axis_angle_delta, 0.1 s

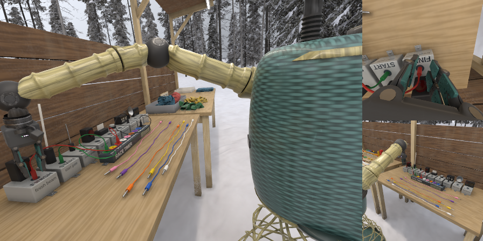R 877 223 116, 12 -4 -99, 40 92 1, 30. Base. Camera 251 591 368, 28 -92 -26, -96 -26 -9

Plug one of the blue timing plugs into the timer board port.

position: -1.2 0.1 3.3; rotation: 0.85 0.52 0.07 7.0; gripper: 3.0
